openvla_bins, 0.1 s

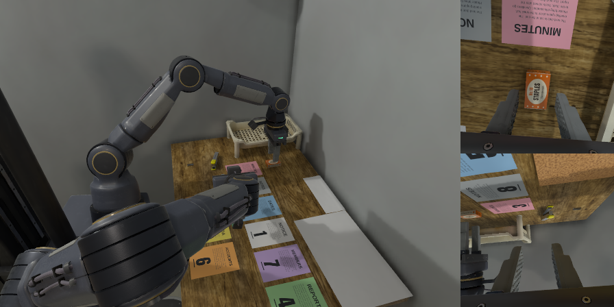R 2 69 808, -11 -9 99, -99 10 -10, 33. L 163 4 1055, 3 82 57, -22 -55 81, 42. Base. Camera 1572, -3 -82 -57

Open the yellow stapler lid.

128 128 128 128 128 128 76 116 122 124 128 128 128 98 128 128 128
